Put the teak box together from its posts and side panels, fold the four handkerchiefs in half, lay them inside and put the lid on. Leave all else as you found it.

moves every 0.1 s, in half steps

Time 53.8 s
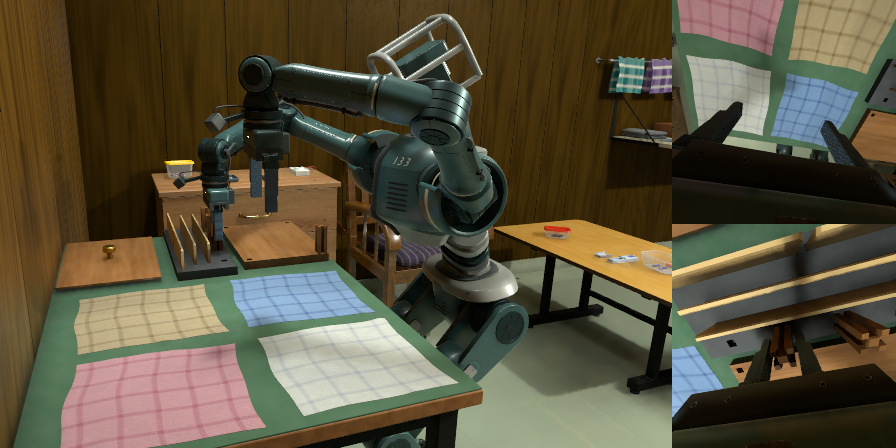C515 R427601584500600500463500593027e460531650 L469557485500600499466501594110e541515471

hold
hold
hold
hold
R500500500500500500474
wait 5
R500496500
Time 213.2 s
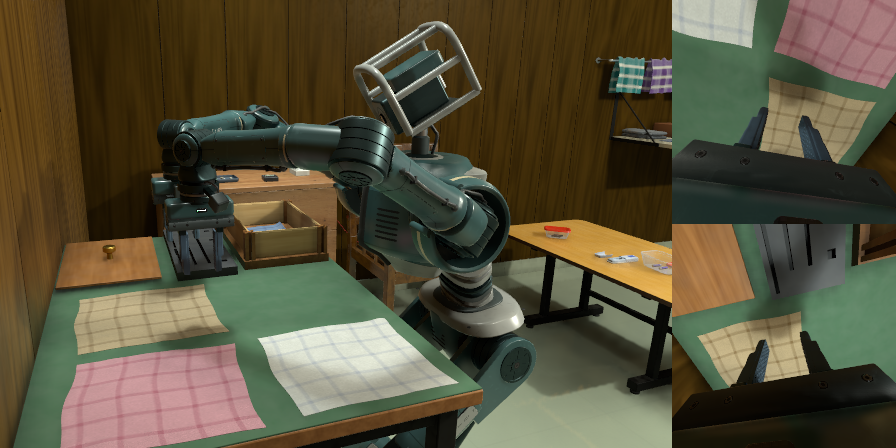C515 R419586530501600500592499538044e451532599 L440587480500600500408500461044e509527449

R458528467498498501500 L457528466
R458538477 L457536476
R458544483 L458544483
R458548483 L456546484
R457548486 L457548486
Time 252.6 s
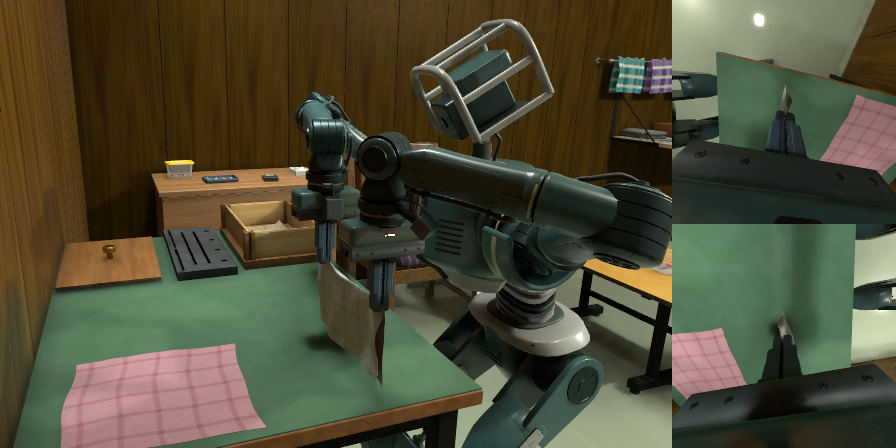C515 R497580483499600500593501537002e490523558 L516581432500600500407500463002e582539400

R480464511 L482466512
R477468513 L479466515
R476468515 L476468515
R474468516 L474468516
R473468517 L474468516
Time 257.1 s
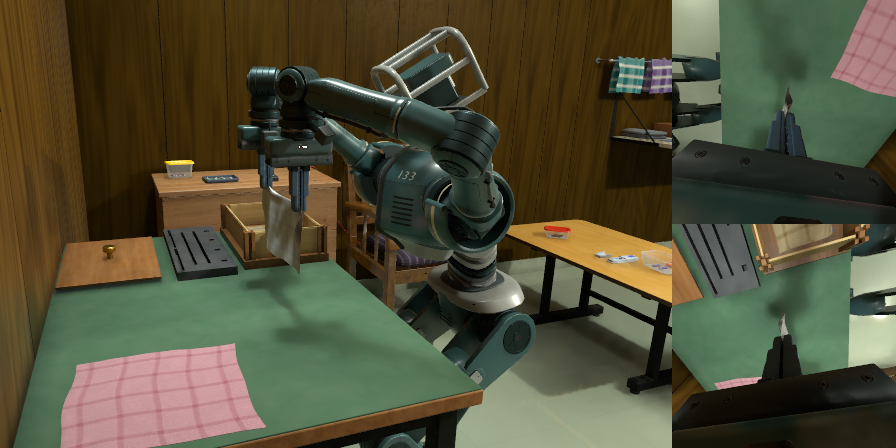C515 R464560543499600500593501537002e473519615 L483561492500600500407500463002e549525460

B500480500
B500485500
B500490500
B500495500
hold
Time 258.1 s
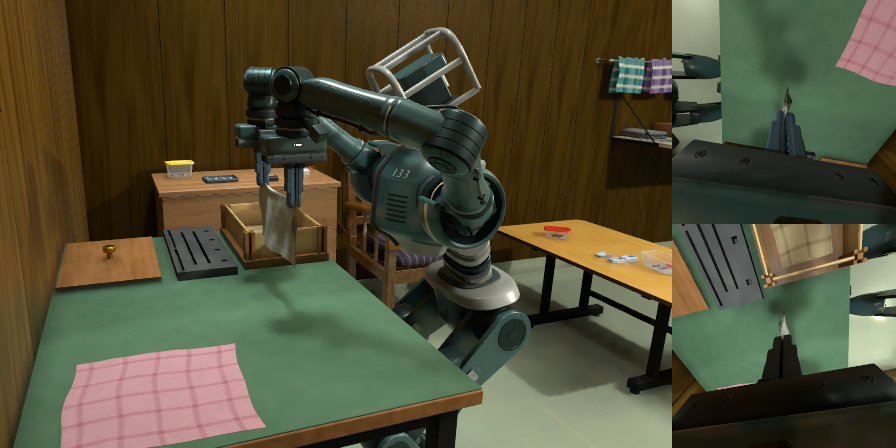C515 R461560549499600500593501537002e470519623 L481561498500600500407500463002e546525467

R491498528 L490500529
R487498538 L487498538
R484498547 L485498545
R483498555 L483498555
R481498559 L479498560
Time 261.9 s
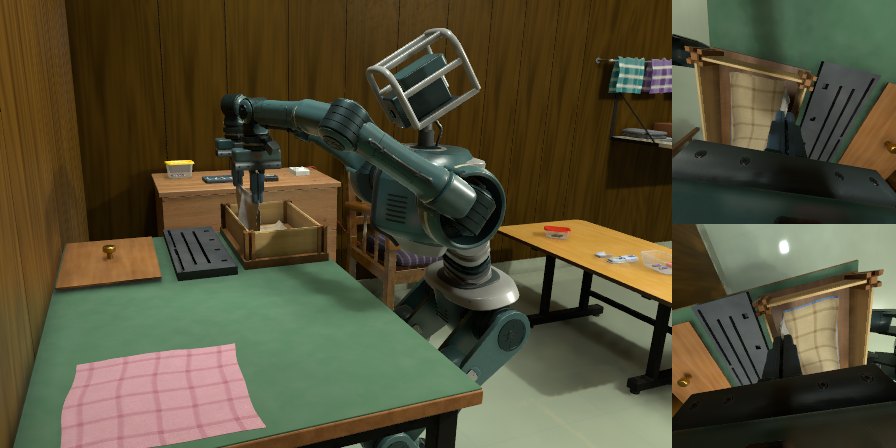C515 R433576629500600500593500536002e477540687 L452577578500600500407500464002e504524524

R500504500 L500502500
R498506501 L500506500
R500512503 L501512502
R503516503 L503516503
R508516504 L507516502e501494502
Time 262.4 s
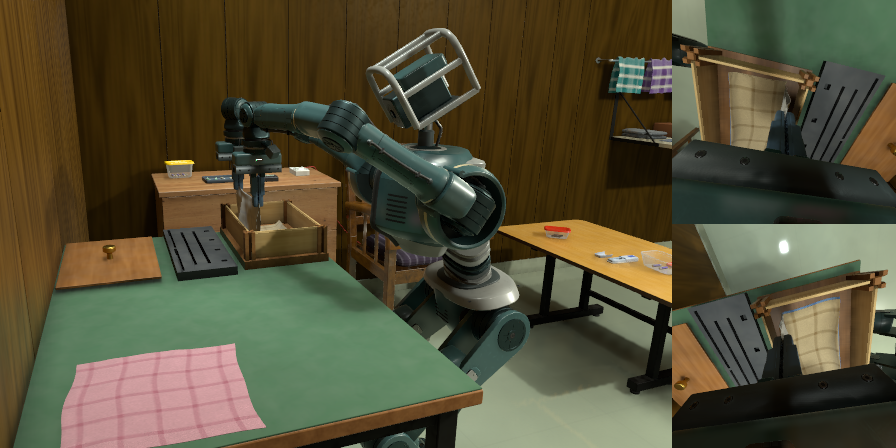C515 R433579629500600500593500536002e477541688 L453580579500600500407500464002e504525524

R511514504 L514514504e503492497
R516512507 L518510506
R519512508500498500500 L521512506
R522510508 L522512508
R522510508 L522510508
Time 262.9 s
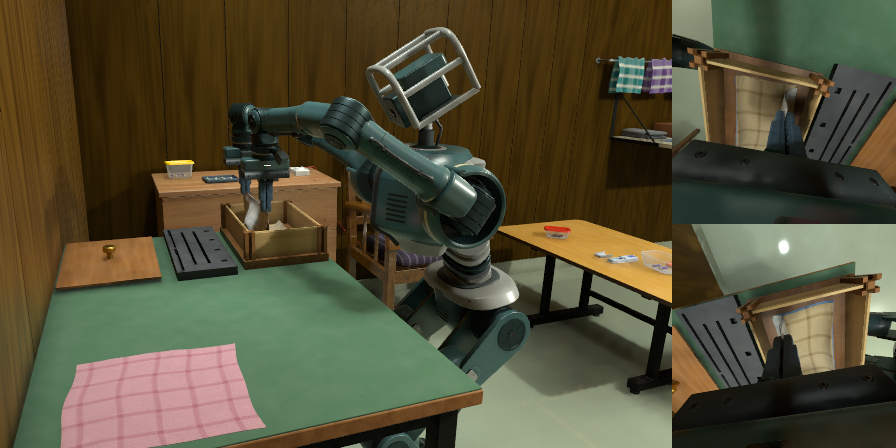C515 R438582631500600500593500537002e479544691 L457583581500600500407500464002e504524523

R519512508498500501500 L521512506
R519514508 L518514506498500501500
R519514508500500503500 L518514506
R518516506500500503500 L518516506498500504500
R516516507500500503500 L518516506
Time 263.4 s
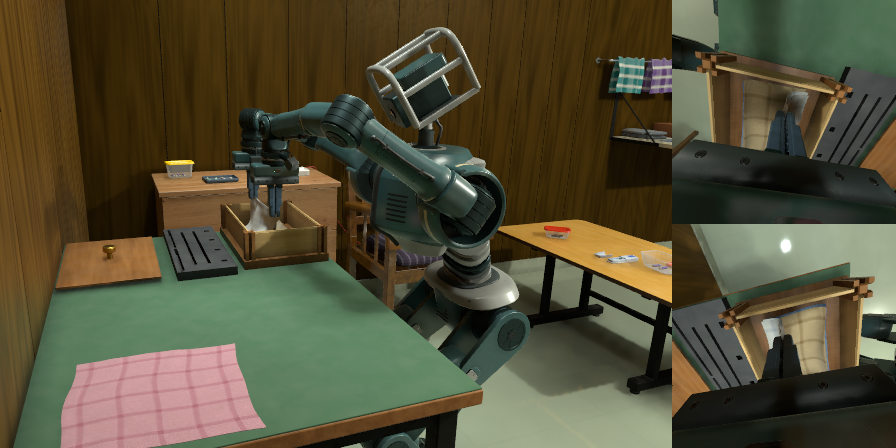C515 R443586633498600499593503537002e483548696 L463587583497600499407497464002e505522522

R516516507500500503500 L518516506500500503500
R516516507500500503500 L518516506498500501500
R518516506498500504500 L518516506497500503500
R518516506 L518516506
R518516506500500503500 L517516505500500503500
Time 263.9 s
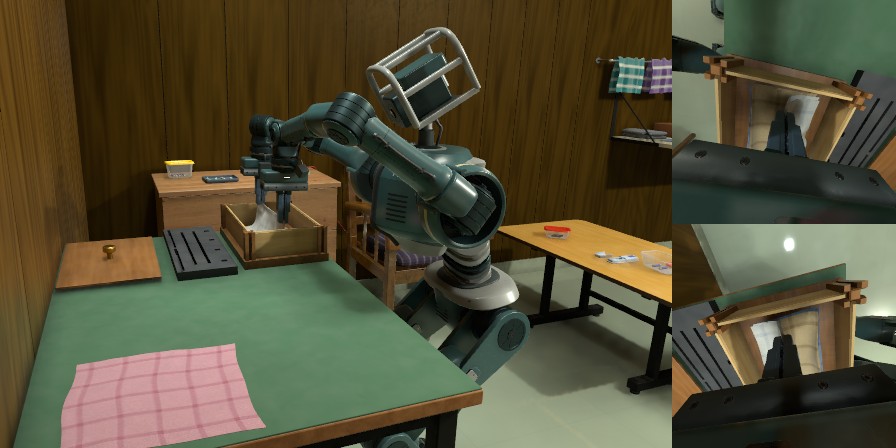C515 R448591635495600498593506537002e487552700 L467592585496600498407495464002e506521522

R516516507500500503500 L517516505500500503500
R516516507 L518516506498500504500
R516516507500500503500 L518518506
R516518507498500504500 L517518505498500504500
R516518507498500504500 L517518505
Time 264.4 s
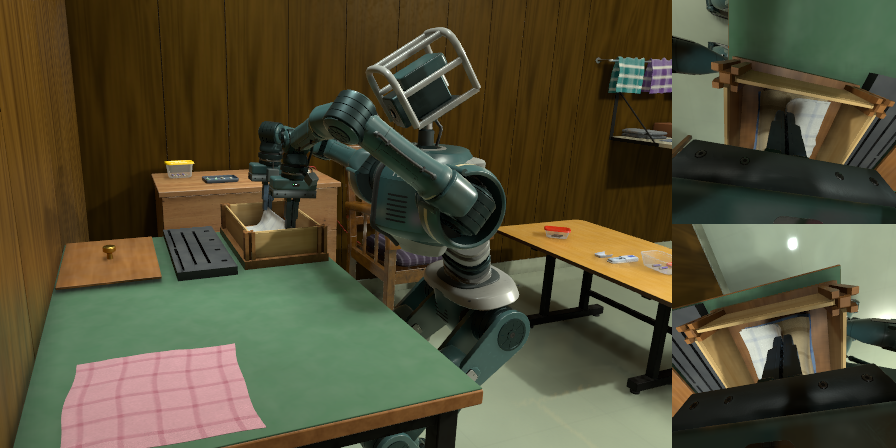C515 R452595636492600497593509537002e491557703 L471596586492600497407492464002e507520523

R515518506 L517518505497500503500
R515518506500500503500 L514518504497500503500
R515518506498500504500 L514518504498500504500
R516518507498500504500 L517520505
R515518506500500503500 L517520505500500503500
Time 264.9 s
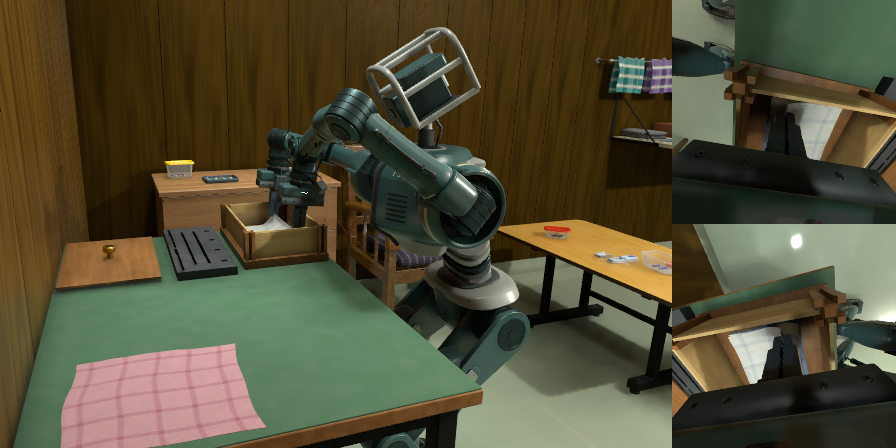C515 R456600638489599495592512536002e496562706 L476601588489599496407488464002e507520525

R512518506500500503500 L514516504498500504500e506492513
R511514507 L511512504e507492515
R508510504500500503500 L508510504
R504506502 L506506501
hold
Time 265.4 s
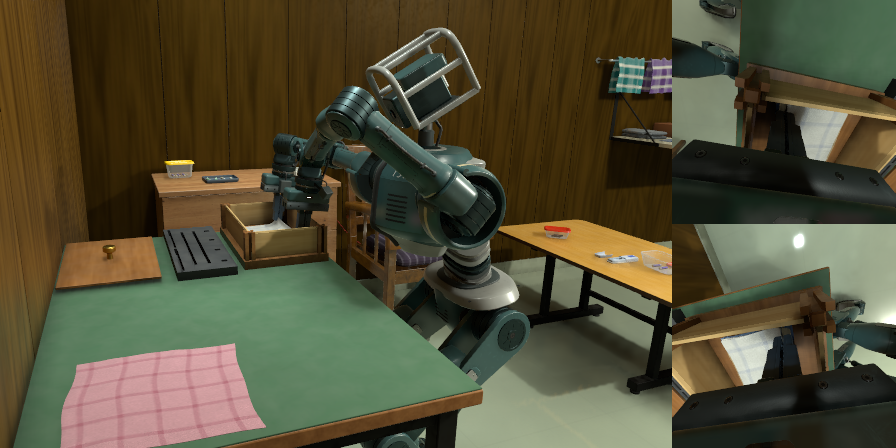C515 R459603639487599495592514536002e499565708 L478604589488599495407487465002e508519527

L500500500498500501500
hold
hold
hold
R500500500500500500516 L502500499500500500516
hold
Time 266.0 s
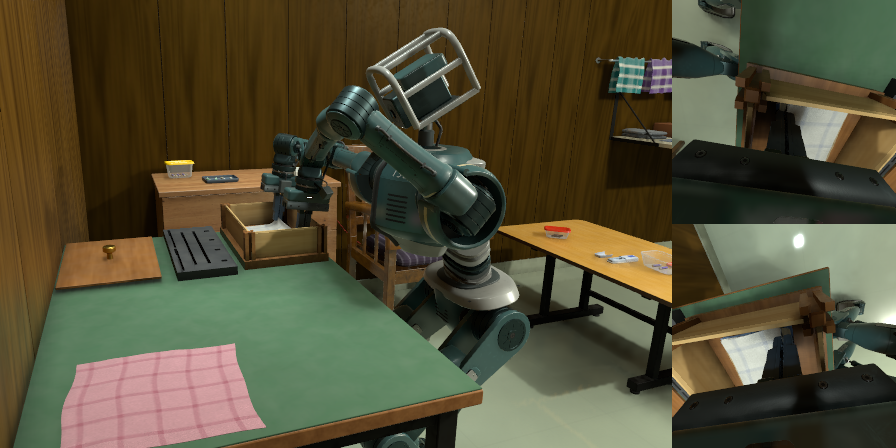C515 R459603639487599495592514536002e499565708 L478604589487599495408486465002e508519527

hold
hold
hold
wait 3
R500494500 L498494501
R498486501 L498488501
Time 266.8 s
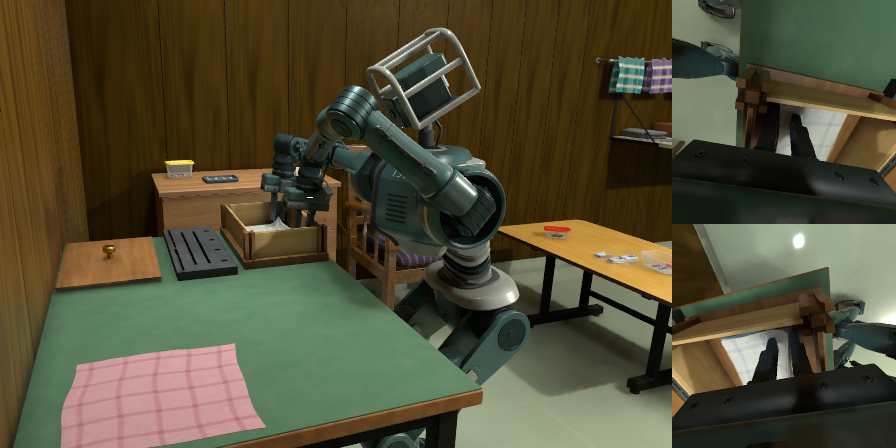C515 R459603639487599495592514536018e499565708 L478604589487599495408486465018e508518527

R497472500499502498500 L497476500
R497460497 L496462498502498499500
R497450497502500496500 L497452500503498495500
R497446500504500492500 L497446500504500492500
R497444500502500490500 L499444498502502490500
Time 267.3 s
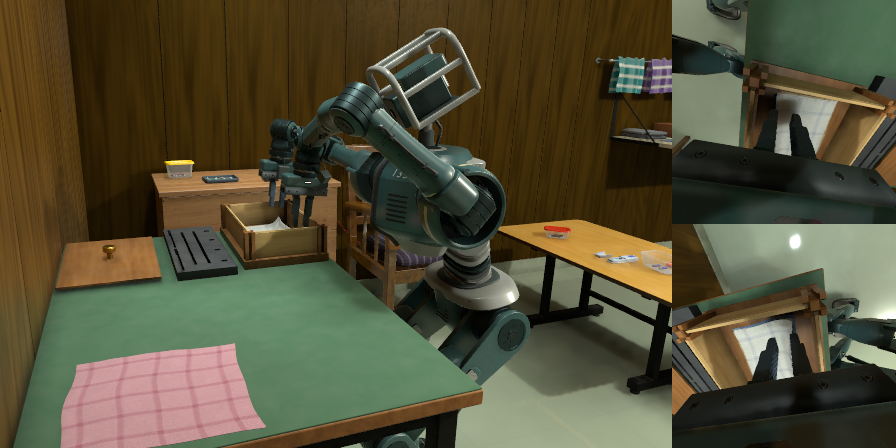C515 R458592639490599496593511536018e495560706 L477593589490599497407490464018e510517524

R497444497502500490500e480462485 L497444497502500490500
R496450488504500492500 L497450490504500492500
R495462478503500495500 L496462480502500493500
R495478463502500496500 L494478464502500496500
R492490449 L492490449
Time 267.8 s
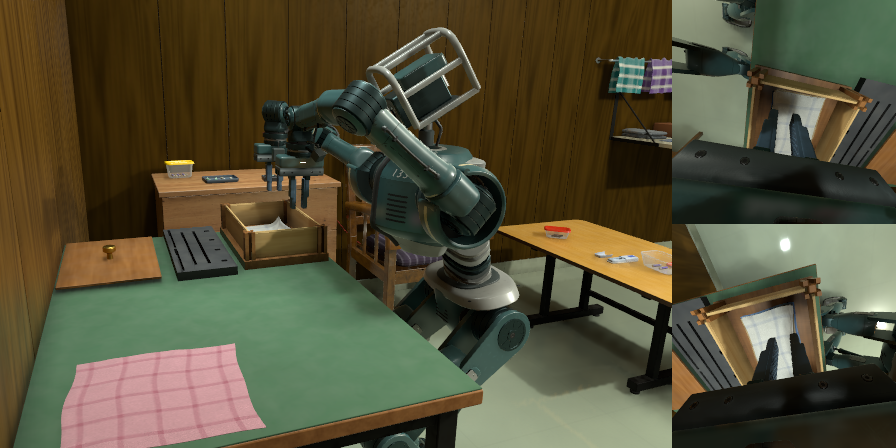C515 R457580634497600498593504536018e488550700 L476581584497600499407497464018e511516518

R492496442 L492496442
R492496442 L492498442499500498500e513498456
R492496442499500498500 L493498444500500497500e514498457
R492498442 L495496443
R492498442502500499500 L493496441
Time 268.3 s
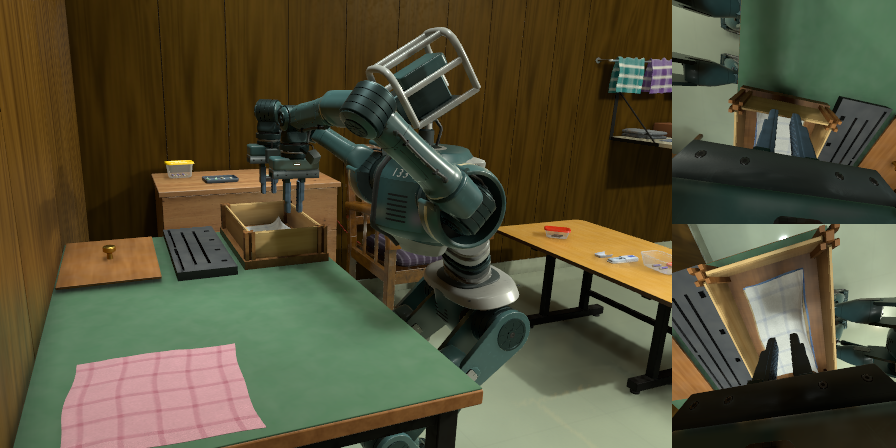C515 R455579619498600499593502536018e479540689 L475580568498600500407498464018e515516505

R493496444500500500497e475466453 L492496442500500500497
R493496444e478466451 L492496442
R492494442500500500500 L493496444499500498500
R492496442 L493496444
R492496442 L492496442
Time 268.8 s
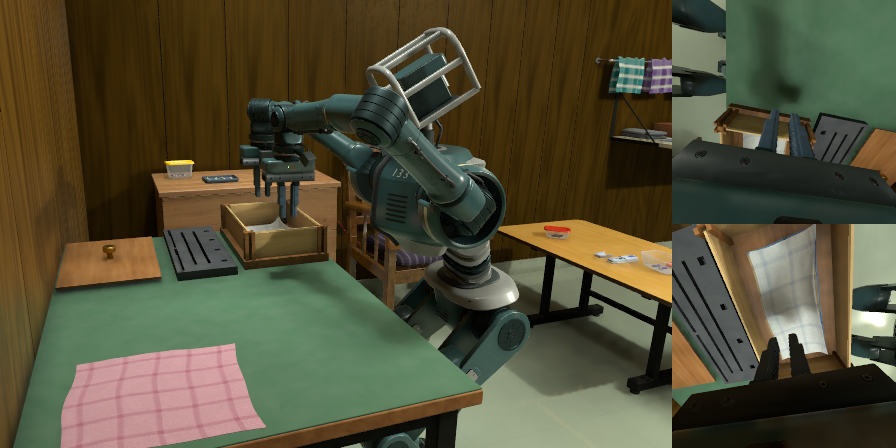C515 R453578603499600500593501536015e472532676 L473579553499600499407499464015e519518494

R495496443 L493496441
R495496443499500498500 L492496442502500499500
R492496442 L493496444
R490498444 L493496444e521506472
R494498448500500500500 L492496449
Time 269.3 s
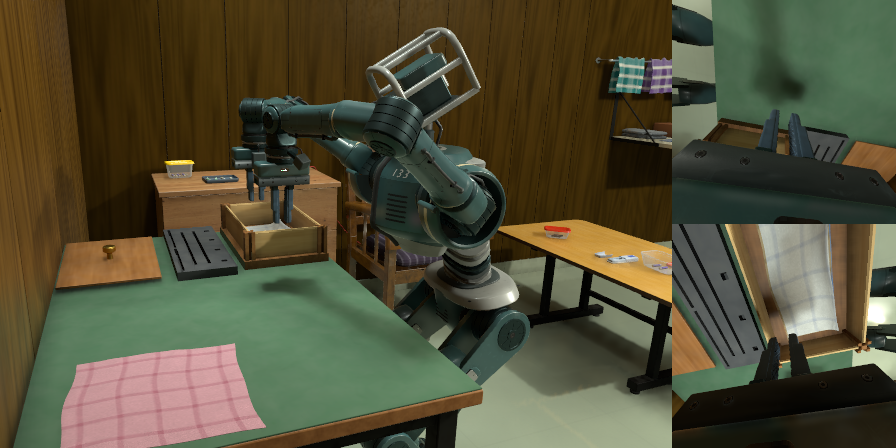C515 R451577587500600499593500536015e467528661 L471579537500600500407500464015e525521484

R496496457e493486457 L493496457
R496498470 L496498470
R496498483 L498500481
R497500493
L500500497
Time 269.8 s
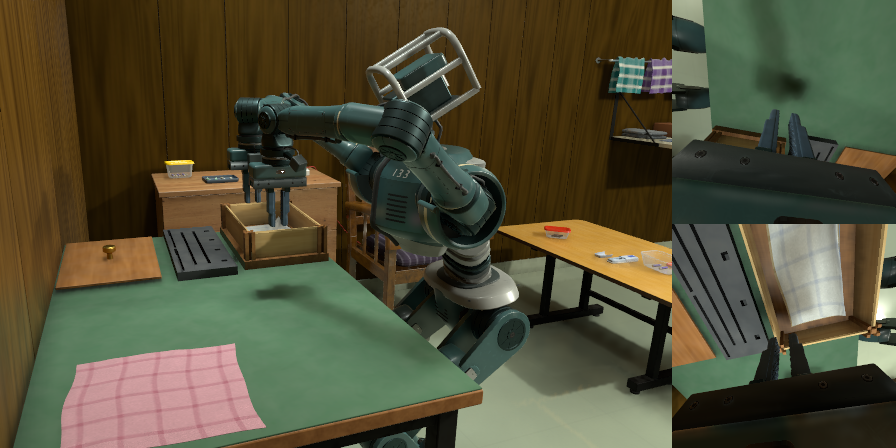C515 R451577580500600499593500536015e466526654 L470578529500600500407500464015e527522481

R500500500
hold
hold
B501502500
B502507500
B502512500
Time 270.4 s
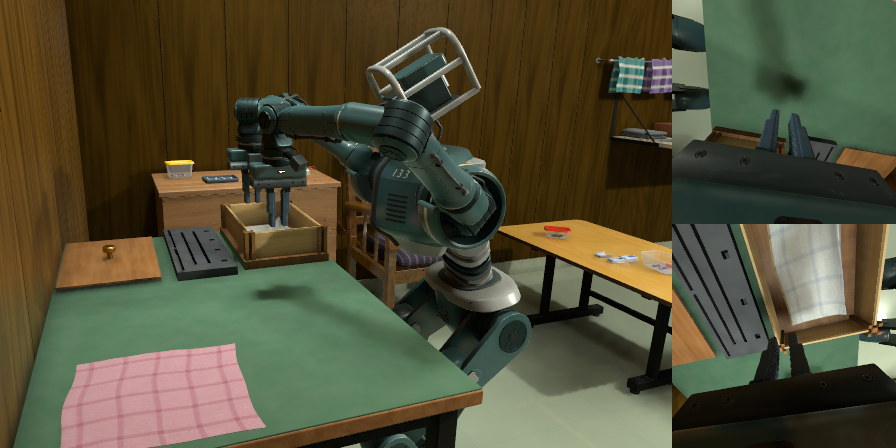C515 R451577579500600499593500536015e466526653 L470578529500600500407500464015e527522479

B503517500
L500500500 B505521501
B506525501
B506529501
B507532500
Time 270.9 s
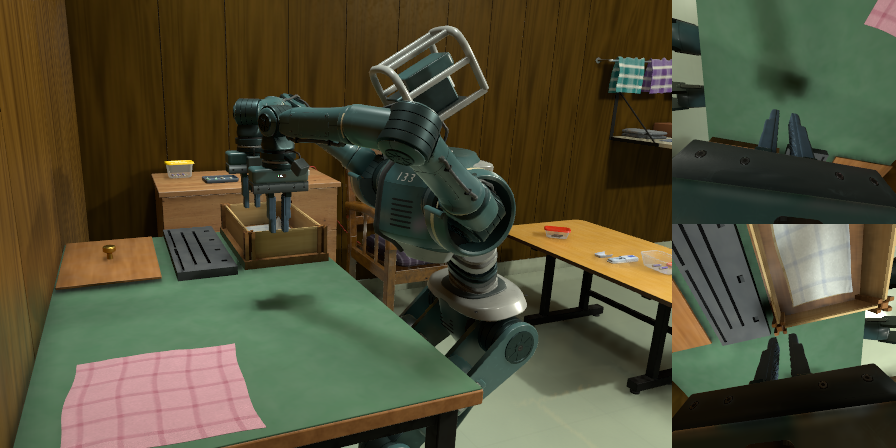C515 R452577568500600499593500536015e467526640 L472578518500600500407500463015e529522467

B508535500
B508536501
B508536501
B508537501
B508536501
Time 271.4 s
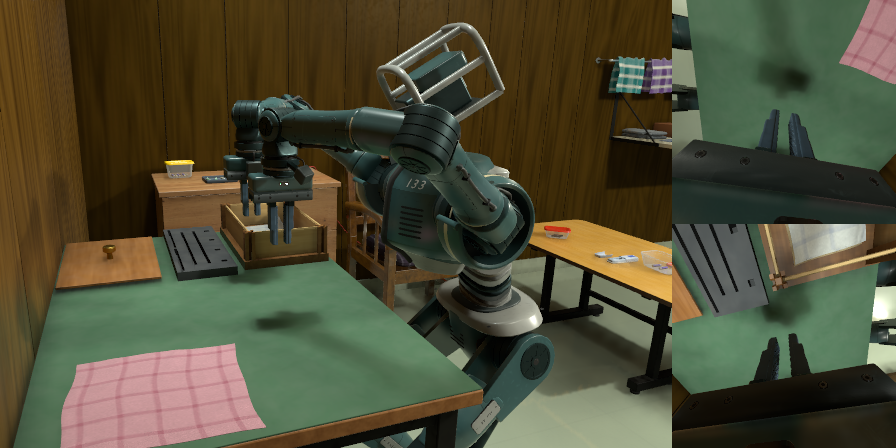C515 R455577546500600499593500536015e470526620 L475578496500600500407500463015e532522447

B508536501
B507534500
B507531500
B506529501
B505525501
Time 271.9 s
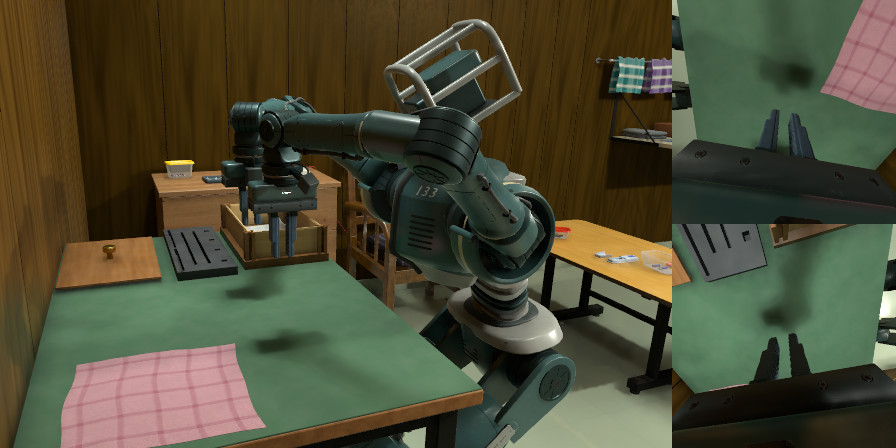C515 R458577528500600499593500537015e472526602 L477578477500600500407500463015e535522429

B504521500
B504516500
B503512500
B502507500
hold
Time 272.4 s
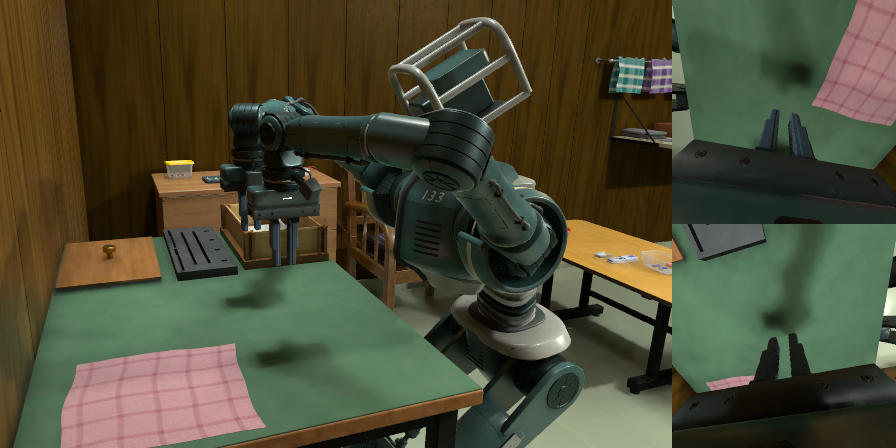C515 R459577519500600499593500537015e473526593 L479578469500600500407500463015e536522421

hold
hold
hold
R499502496 L499502496
R500504490 L497504490
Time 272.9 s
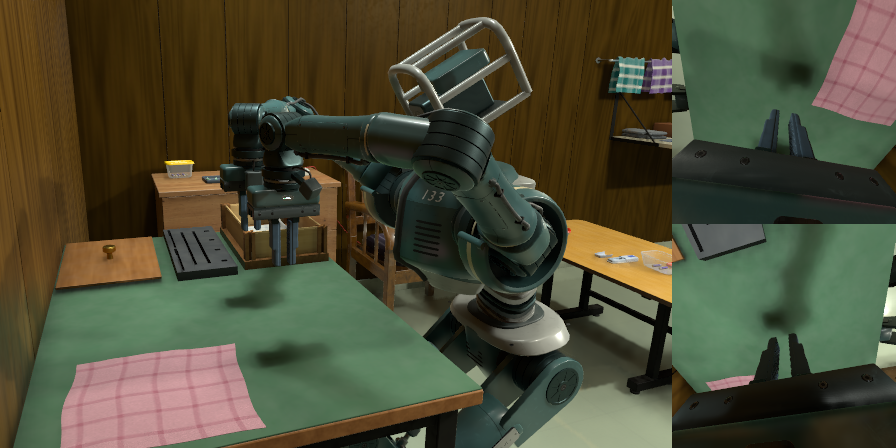C515 R459577519500600499593500537015e473526593 L479578469500600500407500463015e536522421

R499506480 L496506480
R496510470 L496508470
R496514460500502500500 L494512458500502500500
R494516451 L492516449
R493518444 L491520441
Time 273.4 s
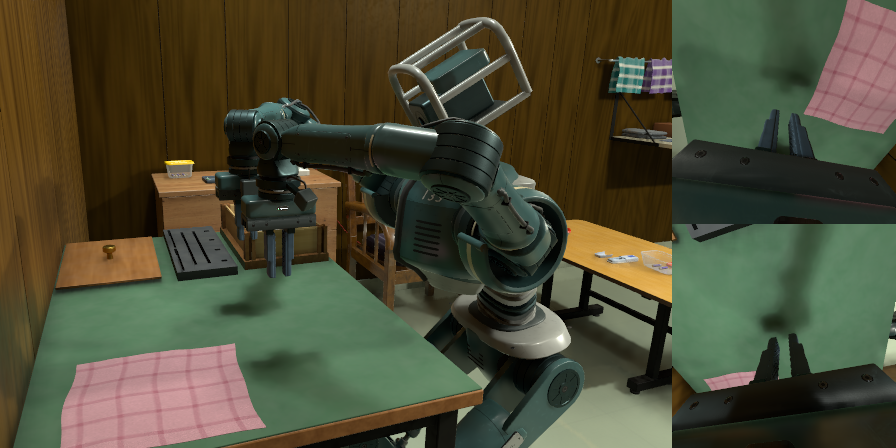C515 R458579512500600499593500536015e471527585 L478580461500600500407500464015e538526416

R494520438 L488520438
R494522438500502500500 L488520438500502500500
R492522437 L490520436
R492522437 L490520436500502500500e516514482
R494520438 L490520436
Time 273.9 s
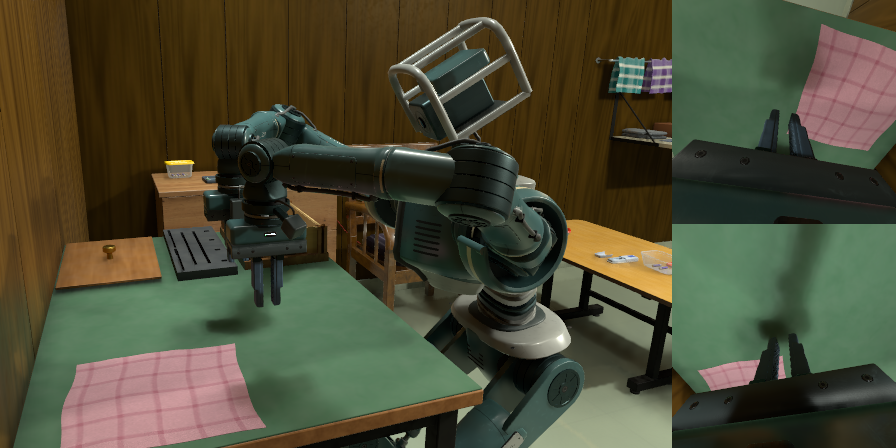C515 R456585495500600500594500535015e470530567 L475586444500600500406500465015e542531410

R494520438500502503500 L490520436
R492522437e510512436 L490520436500502500500
R494522438500502500500e513514433 L490520436
R494522438 L490522436
R492526442 L491526441498502501500
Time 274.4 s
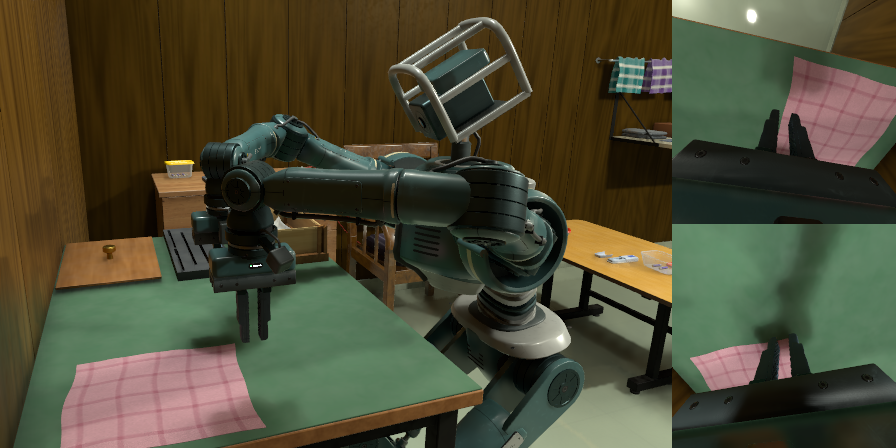C515 R454591476500600500594500533015e472535549 L472592425500600501406500466015e544537406

R493532447 L492530445
R496542454 L493542454
R498550463 L495550463
R499554473 L497554471
R498552481 L498550481
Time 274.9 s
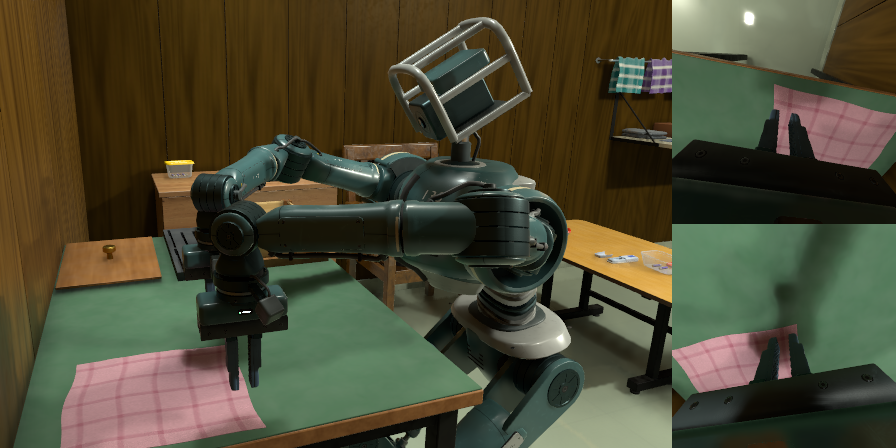C515 R453603465500600500594500533015e475544537 L471604413500600500406500467015e545543403

R500544490 L500544490e497512497
R499536496 L499536496
R500524500 L500524500
R500514500 L500514500
L500506500
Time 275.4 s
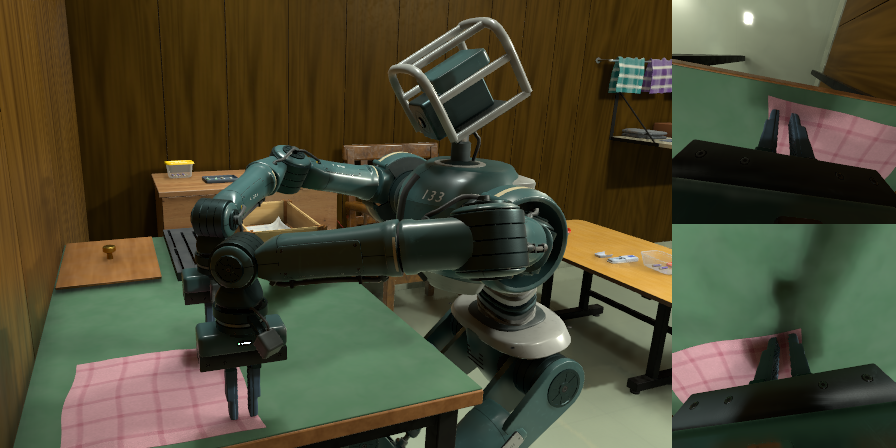C515 R453611463500600500594500533015e474549535 L471613412500600500406500467015e544546402

hold
hold
hold
R500502497 L499502498
R498506494 L498506494
R497510493 L498508494
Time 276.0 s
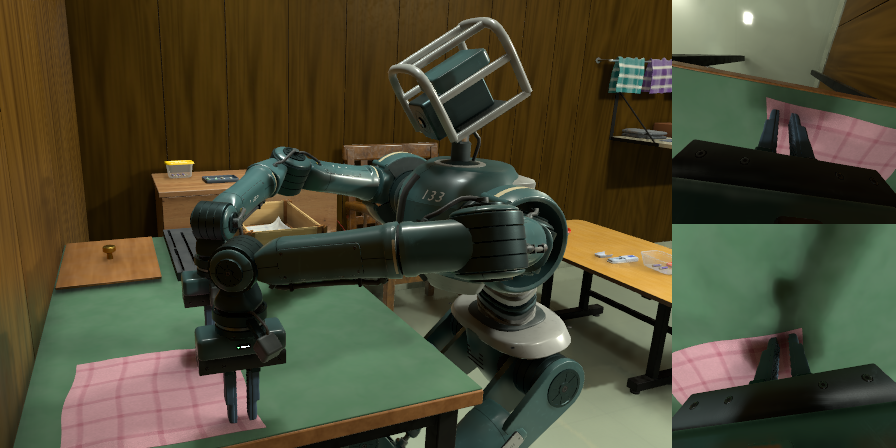C515 R453612463500600500594500533015e475550534 L470614411500600500406500467015e544546402

L499506496
R500504500 L499504498
L500504500
R500504500
R500504500 L500504500
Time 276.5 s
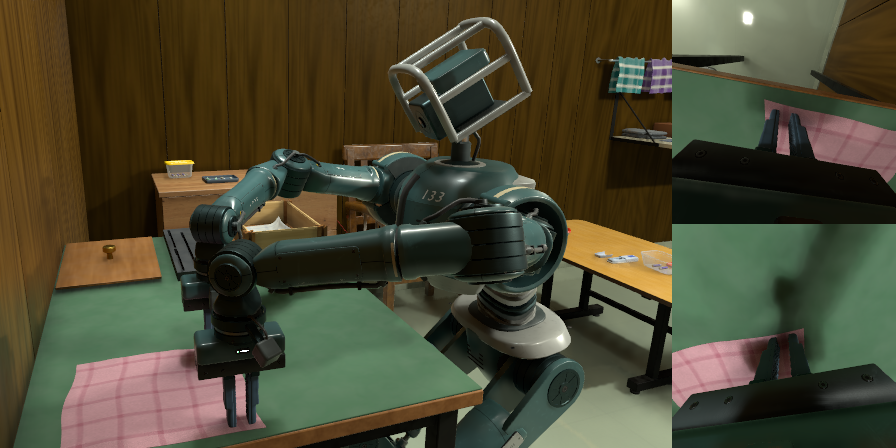C515 R453614462500600500594500533015e475551534 L470615411500600500406500467015e544547402

R500504500 L500504500
R500504500500500500497 L500504500
L500504500500500500497
L500504500500500500496
hold
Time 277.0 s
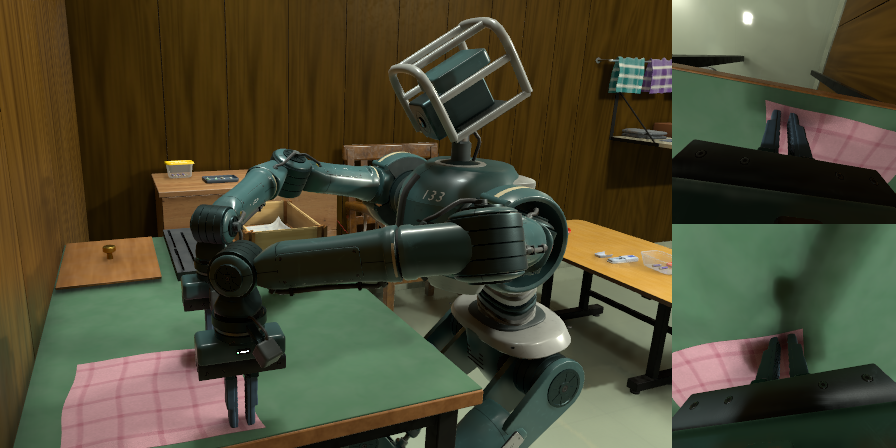C515 R453614462500600500594500533012e475551534 L470615411500600500406500467011e544547402

R503504500 L503504500500500500503
R506504501 L507504502
R511504504500500500503 L511504504
R518504506 L517504505
R523504507 L523504507
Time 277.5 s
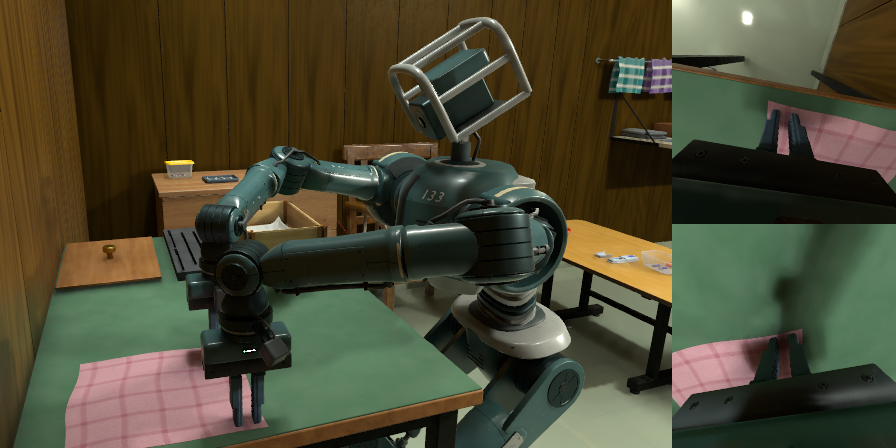C515 R455614463499600499594501533014e474549535 L472615412499600500406499467014e546547401

R528504509502500499500 L528504509
R530504509 L530504509
R530504509 L530504509
R533504509 L532504510
R533504509 L532504510
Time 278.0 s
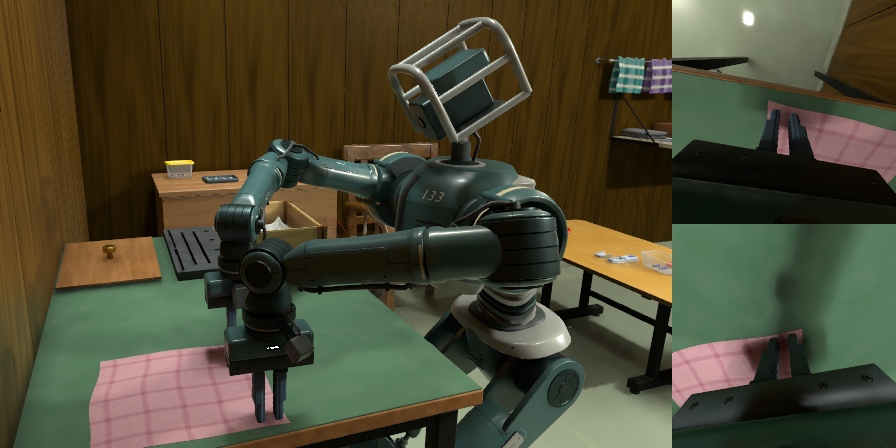C515 R463614466499600500594501533014e473546539 L480615414499600500406499467014e552547399

R532504510 L532504510
R532504510502500499497 L532504510
R530504509502500499493 L532504510
R530504509500500500505 L530504509
R532504510499500498509 L530504509
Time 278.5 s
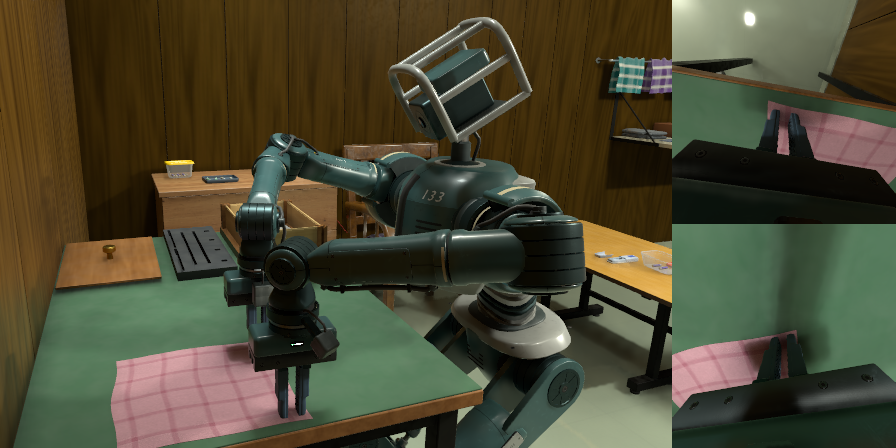C515 R469614468499600500594501533010e472543542 L487615417499600500406499467014e558547397

R532504510 L533504509
R532504510502500499500 L533504509
R532504510 L530504509
R532504510 L532504510
R530504509 L530504512500500497500
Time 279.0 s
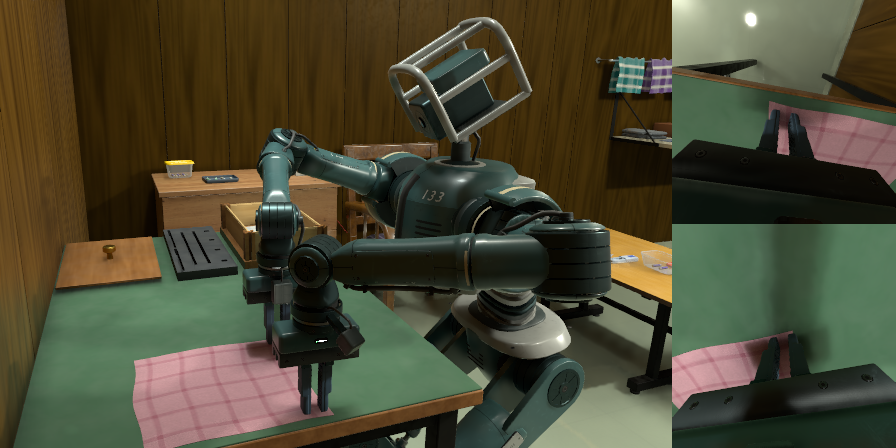C515 R477614471499600500594501533014e472541544 L494615419499600500406499467014e565549395

R528504509 L529504510
R525504508 L525504508
R522504508 L521502506
R518504506 L517504505
R513504503 L510504502
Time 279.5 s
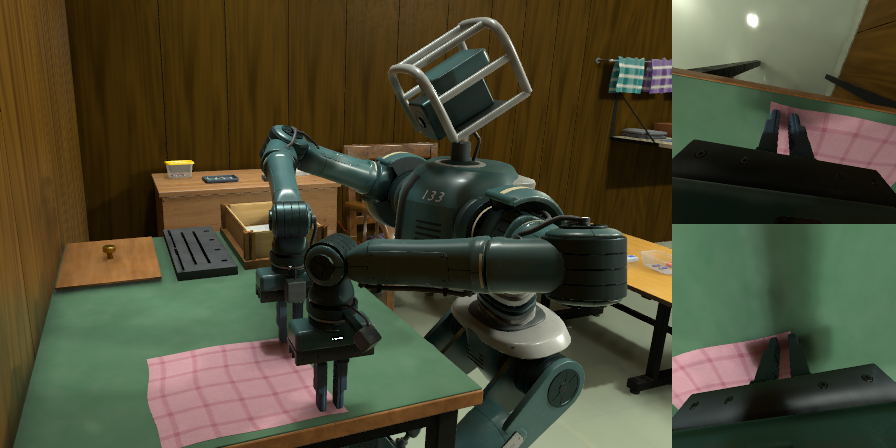C515 R482614472499600500594501533014e472539545 L500615421500600500406499467014e569550394

R508502501 L507504502
hold
hold
hold
R500498500 L503498500
R500492500500500500503 L502492499502500499503
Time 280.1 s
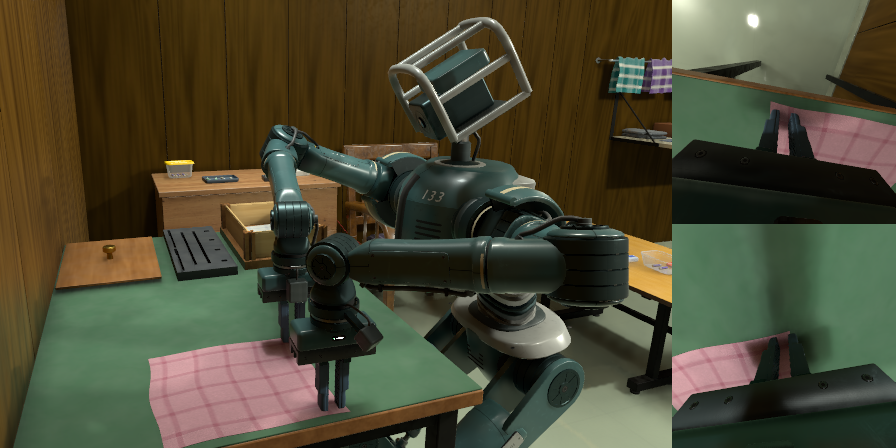C515 R483614473500600500594500533014e472539544 L500615422500600500406500467014e569550394

R497480500500500500503 L496482498500500500503
R493474498500500500504 L493474498500500500506
R479478494 L482476494
R468488490500498500506 L471486490500498500506
R460496486 L463496486
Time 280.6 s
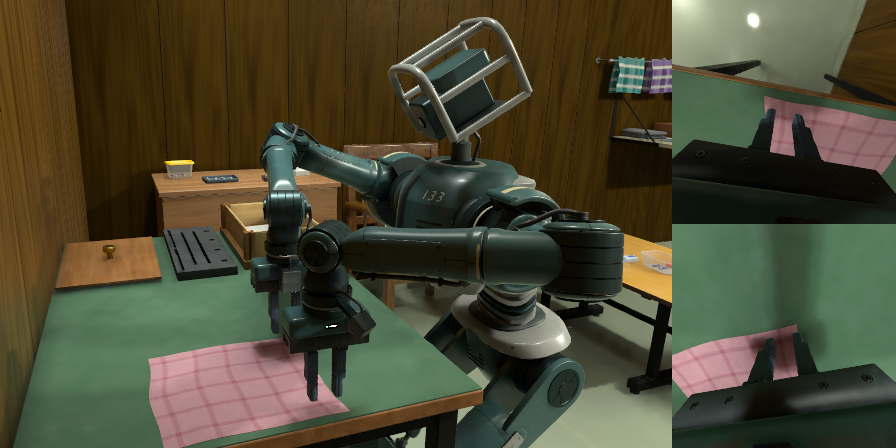C515 R480609472500600500594500533025e473538545 L498610420500600500406500467025e567548395

R459498484500498500505 L460498486500498500505
R457500486 L459498484
R457500486500500500506 L459500484500500500506
R456500484 L459500484
R459500484500498500505 L462500485500498500505e468494511
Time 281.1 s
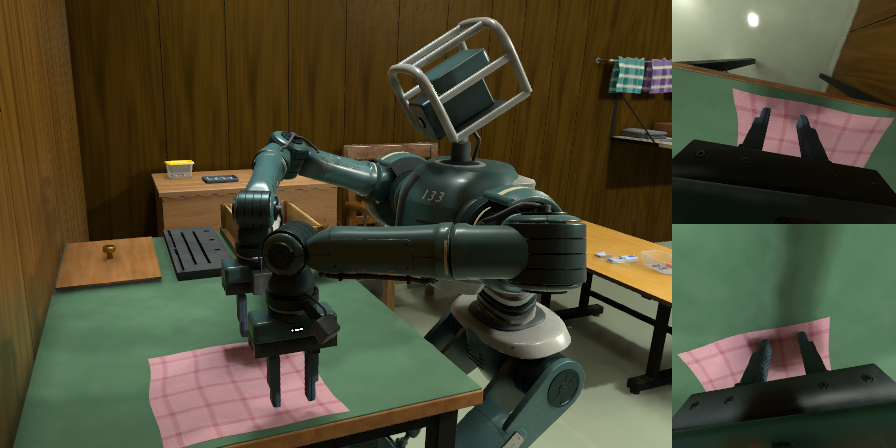C515 R468608467500600500594500534038e473543541 L486609416501600500406501466038e558547397

R457500486 L460500486e469492512
R460504486500498500500 L463502486e470496511
R467512488 L469512487e474502509
R475518492 L477518490501498502500
R485518494 L485516494
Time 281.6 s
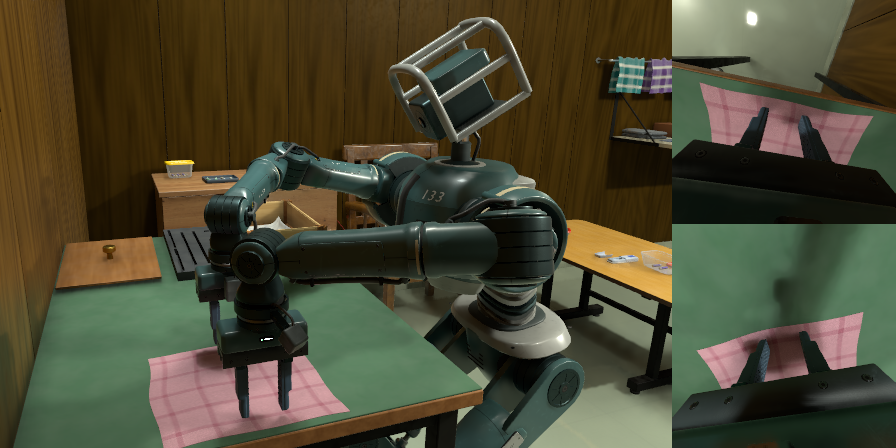C515 R458610463501600500593499536043e474548536 L477611412501600501407501465043e550547399

R490512498 L490512498500500500500
hold
hold
hold
R495500497 L498500501
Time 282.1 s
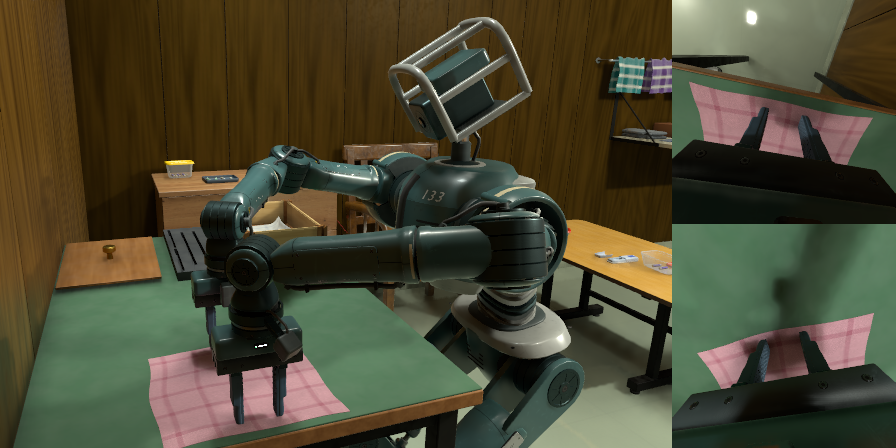C515 R457612463500600500593500536043e474549536 L476613412501600501406501465043e549547400

R488500494 L496500501
L496500501
hold
hold
hold
hold
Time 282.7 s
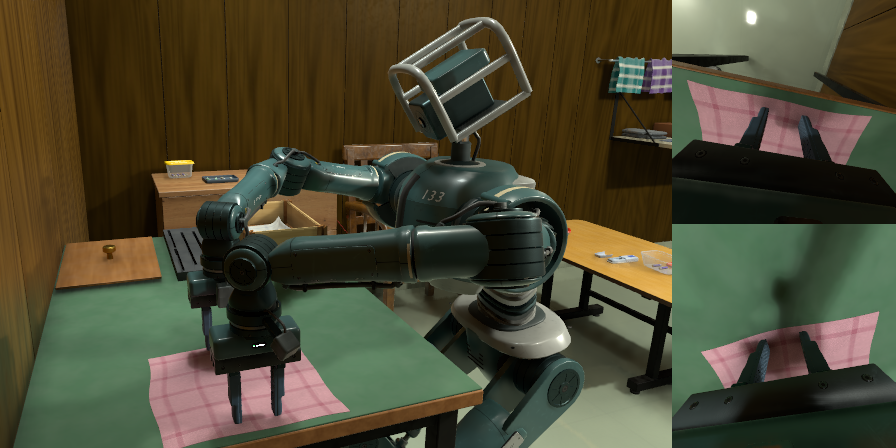C515 R456612462500600500593500536043e474550535 L475613412501600501406501465043e548547400

R500504500 L500506500
R500510500 L500510500
R500512500 L500510500
R500508500 L500508500
R500506500 L500508500
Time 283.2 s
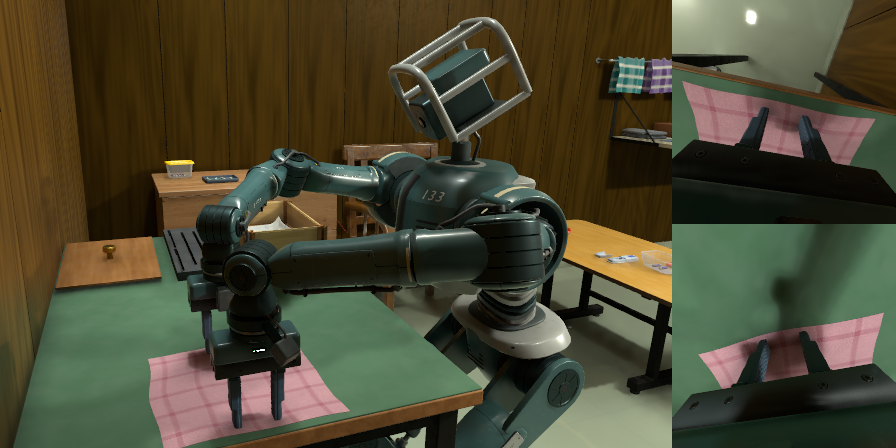C515 R456614462500600500594500535043e474551535 L475615412501600501407501465043e548548400

R500508500 L500508500
L500510500
hold
L500508500
R500508500502500499496 L500508500502500499496
hold
